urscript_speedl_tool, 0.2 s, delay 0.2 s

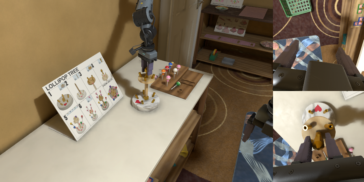R 59 594 1040, 0 100 0, -62 0 79, 34. L 376 506 444, 0 100 0, -68 0 73, 94. Base. Camera 814, 0 57 82, 100 -1 0

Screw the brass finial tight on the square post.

speedl(in_tool([-0.002, -0.001, -0.002, 0.00, -0.01, -2.03]), a=5) # right
rq_move(163) # right
speedl(in_tool([0.000, 0.000, 0.000, 0.00, 0.00, 0.00]), a=5) # left
rq_move(0) # left
set_base([0.000, 0.000, 0.00])
